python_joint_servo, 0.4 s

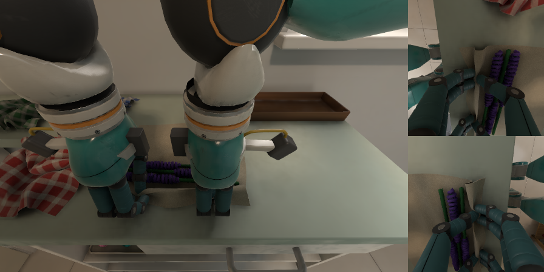R joints 77 31 -84 113 69 -81 -80, 314 -12 815, 3 0 -100, -100 1 -3, 0, tips 0 -4 142, 12 6 145, -12 7 145. L joints 82 48 -94 123 -110 70 95, 315 107 814, 1 0 -100, 100 -1 1, 1, tips 0 9 142, 12 -9 143, -12 -9 143. Torso joints 486. Base. Head 0 42. Camera 191 0 1049, 74 0 -67, 0 -100 0
right.servo_j([1.349, 0.545, -1.472, 1.980, 1.196, -1.420, -1.390])
right.gripper.move(0.000)
right.move_thumb(0.000, -0.004, 0.142)
right.move_index(0.012, 0.006, 0.145)
right.move_middle(-0.012, 0.007, 0.145)
left.servo_j([1.424, 0.838, -1.641, 2.145, -1.913, 1.230, 1.655])
left.gripper.move(0.001)
left.move_thumb(0.000, 0.009, 0.142)
left.move_index(0.012, -0.009, 0.143)
left.move_middle(-0.012, -0.009, 0.143)
torso.move(0.486)
base.move(0.000, 0.000, 0.000)
head.move(-0.002, 0.733)

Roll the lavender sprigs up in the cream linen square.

right.servo_j([1.348, 0.544, -1.473, 1.977, 1.194, -1.419, -1.391])
right.move_thumb(0.000, 0.015, 0.131)
right.move_index(0.012, -0.009, 0.138)
right.move_middle(-0.012, -0.009, 0.137)
left.servo_j([1.424, 0.839, -1.642, 2.144, -1.914, 1.230, 1.654])
left.gripper.move(0.024)
left.move_thumb(0.000, 0.022, 0.147)
left.move_index(0.012, -0.021, 0.148)
left.move_middle(-0.012, -0.020, 0.148)
